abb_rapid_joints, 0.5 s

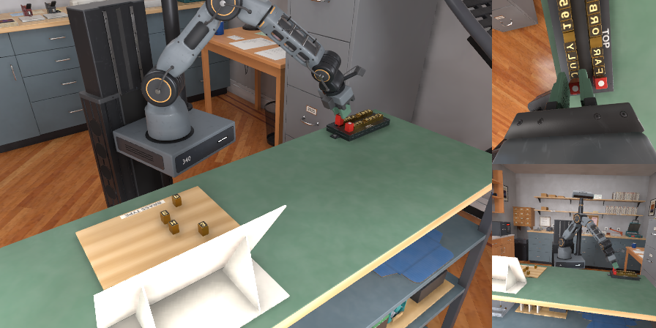R joints -32 33 95 37 33 111, 498 352 930, 14 48 -87, 96 -29 0, 19. Torso joints 469. Base. Camera 975 -764 1442, -53 67 -51, 79 61 -2
MoveAbsJ [-32.5,33.3,95.3,36.7,33.4,111.3], vmax, fine, tool0;
g_MoveTo 18.8;
Set_torso [469.1];
Set_base [0.0,0.0,0.0];

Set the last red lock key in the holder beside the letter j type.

MoveAbsJ [-32.5,34.8,95.9,38.6,31.7,109.0], vmax, fine, tool0;
g_MoveTo 0.0;
Set_base [0.1,0.0,0.0];
